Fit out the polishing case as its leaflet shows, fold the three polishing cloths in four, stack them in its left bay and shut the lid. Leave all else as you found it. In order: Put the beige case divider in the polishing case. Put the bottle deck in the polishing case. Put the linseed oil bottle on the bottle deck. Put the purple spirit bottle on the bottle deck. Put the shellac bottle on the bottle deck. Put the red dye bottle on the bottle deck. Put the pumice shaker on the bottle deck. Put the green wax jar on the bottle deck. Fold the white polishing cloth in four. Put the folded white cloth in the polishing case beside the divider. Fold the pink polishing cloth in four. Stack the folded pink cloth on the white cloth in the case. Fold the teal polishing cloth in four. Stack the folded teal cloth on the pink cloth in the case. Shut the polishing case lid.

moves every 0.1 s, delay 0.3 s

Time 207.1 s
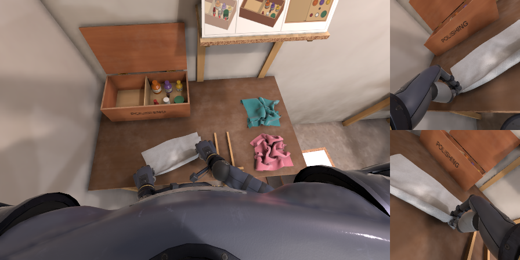C566 R507689306492599515459483589000t514541623i524553625m506554625r490541559l478541554e586623235 L451689280493599515541517411000t514458623i524448625m506446625r490459560l478458553e420612191 E494566

Rm500502500r500500502l500500501 Lt500504500i499496499m500498500l500500502
Rt500500501i500499501l501499502 Lr500500502
Ri500499500m500499500r500500502 Lr500500502l500500502
Rr500500502
Lr500501501
Rr500500501 Ll500501501
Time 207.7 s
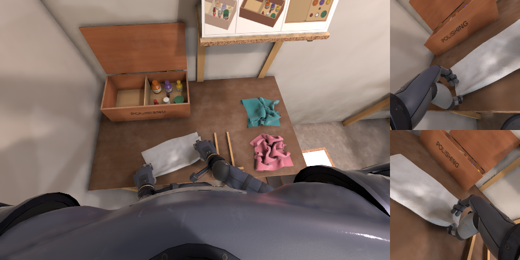C566 R507689306492599515459483589031t515524625i524569626m506569625r490541564l479539559e586623235 L450689280492599515541517411031t515476624i524430625m506430625r490459565l478460558e420612191 E494566

hold
R500496500 L500494499t500509500i500491500m500490500
R500490499 L500484499l501500500
R503483498 L501478503499504500500t500508500
R507477499 L502478510498511500500i500497500
R513475502499502499500 L503482515498516500500
R519478505499503499500 L503487518498517499500
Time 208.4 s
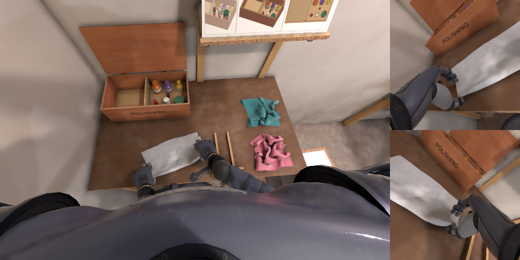C566 R507686306492599515459483589030t515524625i524569625m506569625r490541566l479539559e587622234 L451684280493599515541517410046t515484624i524422625m506422625r490460566l479461560e418611190 E494566

R523482507498504499500e520491506 L503490518497517499500e469499525
R525484508498504499500 L503491517497517500500e469498529
R526484509498504499500 L503491517497517500500
R526485508498505500500 L504491518497517499500
R526485508498505500500 L503491517497518499500
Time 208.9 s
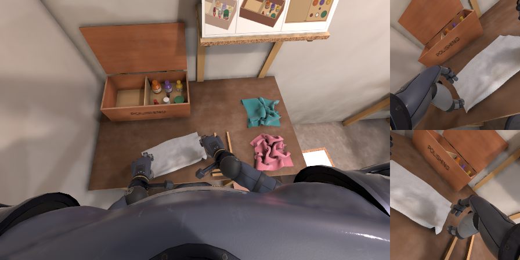C566 R516674308494599514463485592030t515524625i524569625m506569625r490541566l479539559e597618236 L452676288497599512513513402050t515486624i524421625m506421625r490460566l479461559e403610201 E494566

R525485507498504499500 L503491517497518499500
R496501500500500500500 L499501500500500500500
hold
hold
hold
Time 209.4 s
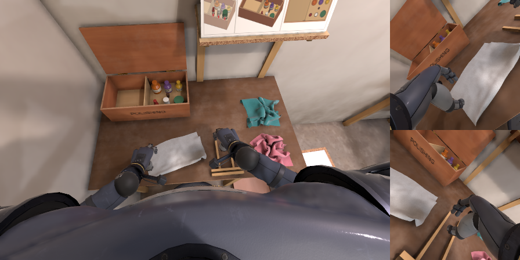C566 R529666312496599511470488595030t515524625i524569625m506569625r490541566l479539559e603613238 L453673294499600509493509401050t515486624i524421625m506421625r490460566l479461559e394609210 E494566

L498500499
hold
hold
L498502500499501501500
L497504501497502502500e504503501
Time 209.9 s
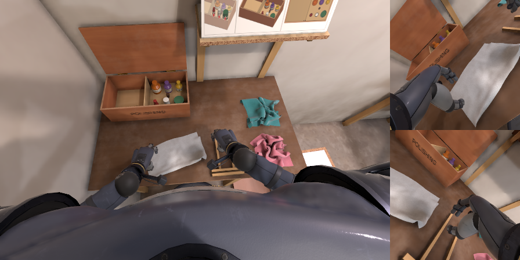C566 R525669310495599511468488594030t515524625i524569625m506569625r490541566l479539559e602614237 L454673294500600509493509401050t515486624i524421625m506421625r490460566l479461559e395609210 E494566

L497505503496504504500e507506501
L498507503495506505500e508507502
L499508503494508505500e509508503
L501508503493509505500e510509504
L503507503492512505500e512510506
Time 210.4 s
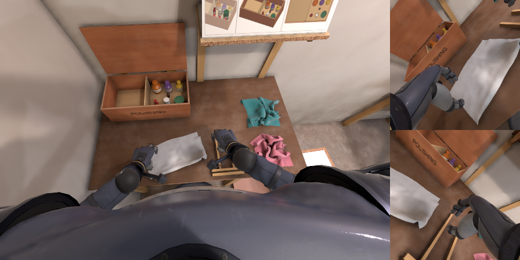C566 R525669310495599511468488594030t515524625i524569625m506569625r490541566l479539559e603614237 L454676294495600504486503401050t515486624i524421625m506421625r490460566l479461559e398611211 E494566

L503507503492514505500e513510507
L505506503491516503500e514511507
L508504504492518501500e515511508
R500500500 L511503504493520500500e516511508
L513501505495522498500e516510509
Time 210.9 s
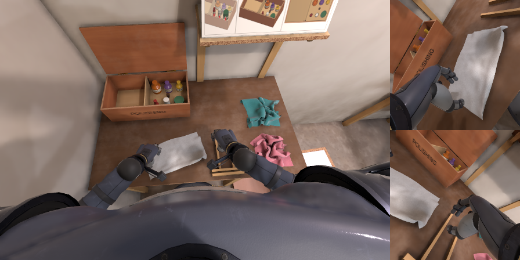C566 R525669310495599511468488594030t515524625i524569625m506569625r490541566l479539559e602614237 L454679296486599492464487407050t515486624i524421625m506421625r490460566l479461559e404616214 E494566

L514498506496522496500e516510509
L515496507498522495500e516509509
L516495507500522493500e515508509
L517493507502521492500e514507509
L516492508503519492500e513507508
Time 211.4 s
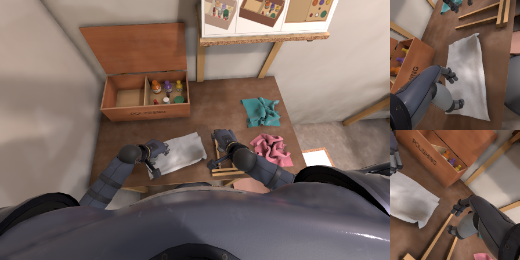C566 R525669310495599511468488594030t515524625i524569625m506569625r490541566l479539559e602614237 L461679298486598489431482430050t515486624i524421625m506421625r490460566l479461559e413621219 E494566

L515491508504517493500e512506508
L513492507504514493500e510504506
L510493506504511494500e508503505
L507495504504508495500e506502503
L505497502502505497500e503502502
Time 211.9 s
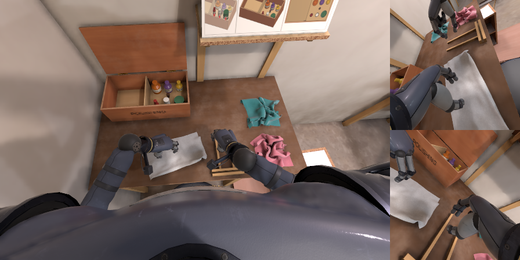C566 R525669310495599511468488594030t515524625i524569625m506569625r490541566l479539559e602614237 L470675303497600497410496456050t515486624i524421625m506421625r490460566l479461559e419625223 E494566

L502498501e502501501
hold
L500500500500500500500
hold
hold
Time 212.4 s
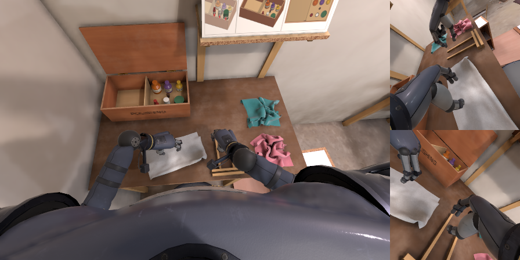C566 R525669310495599511468488594030t515524625i524569625m506569625r490541566l479539559e602614237 L472674304502600501407502464050t515486624i524421625m506421625r490460566l479461559e421625224 E494566

L500503500
L500507500
L500513500
L500519500
L500522500
L500523500
L500521500
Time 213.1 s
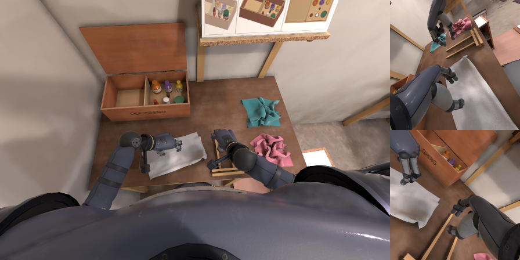C566 R525669310495599511468488594030t515524625i524569625m506569625r490541566l479539559e602614237 L472678304502600500407502464050t515486624i524421625m506421625r490460566l479461559e422626224 E494566

L500518500
L500514500
L500510500
L500506500
hold
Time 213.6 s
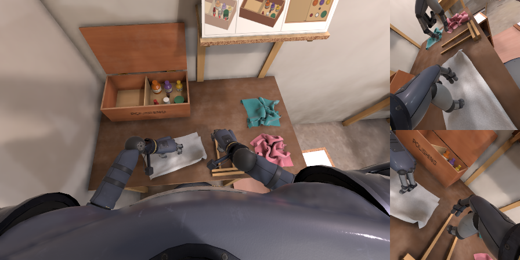C566 R525669310495599511468488594030t515524625i524569625m506569625r490541566l479539559e602614237 L473689304502600500407502464050t515486624i524421625m506421625r490460566l479461559e423626225 E494566

hold
Lt500494500i500505500m500505500
hold
Li500505500m500505500
Lt500496500i500505500m500505500
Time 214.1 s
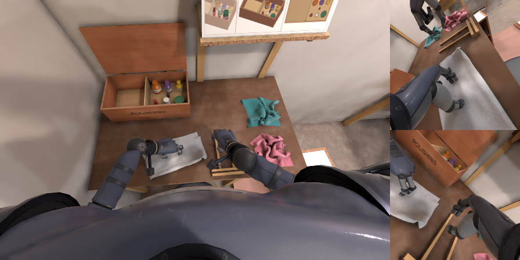C566 R525669310495599511468488594030t515524625i524569625m506569625r490541566l479539559e602614237 L473691304502600501407502464049t515485624i524422625m506422625r490460566l479461559e423626226 E494566

Lt500496500
Li500504500m500505500
Lt500496500i500504500m500505500
Lt500496500i500504500m500505500
Lt500495500i500504500m500505500
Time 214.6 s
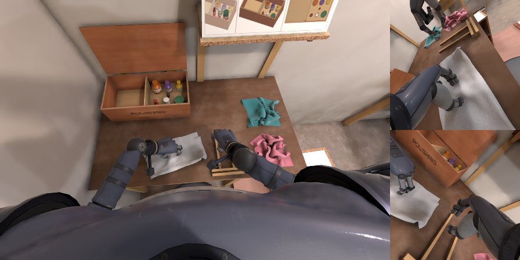C566 R525669310495599511468488594030t515524625i524569625m506569625r490541566l479539559e602614237 L472691304502600501407502464035t515480624i524429625m506430625r490460566l479461559e423626226 E494566

Lt500495500i500504500m500505500
Lt500495500i500504500m500505500
Lt500495500i500505500m500505500
Lt500495500i500505500m500505500
Lt500494500i500505500m500505500
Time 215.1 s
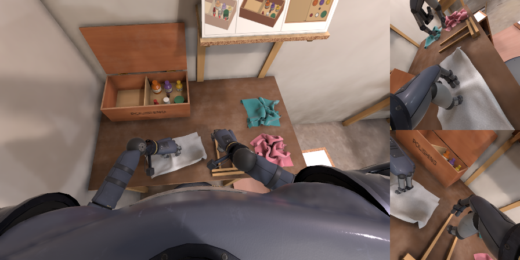C566 R525669310495599511468488594030t515524625i524569625m506569625r490541566l479539559e602614237 L472691304502600501407502464024t515476625i524436625m506438625r490460566l479461559e423626226 E494566

Lt500494500i500505500m500505500
Lt500494500i500505500m500505500
Lt500494500i500505500m500505500
Lt501493500i500506500m500506500
Lt501493500i500506500m500506500
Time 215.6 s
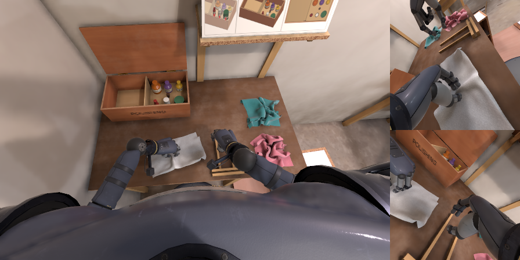C566 R525669310495599511468488594030t515524625i524569625m506569625r490541566l479539559e602614237 L473691304502600501407502464010t514469625i524443626m506445626r490460566l479461559e423626226 E494566

Lt501492499i500506499m500506499
Lt500492499i500506498
Lt501485495i498507497m499507496
Lt503468486i495514494m497515491r500500498l500500498
Lt506455474i492521490m496523485r500500497
